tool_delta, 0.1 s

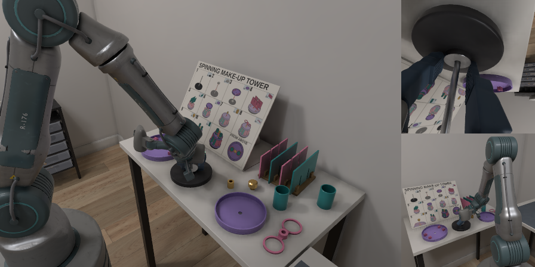R -62 538 749, -4 78 62, -100 -8 4, 42. Base. Camera 1370, -1 49 87, 100 2 0

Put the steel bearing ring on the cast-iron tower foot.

R500502500500500500512 B500500500
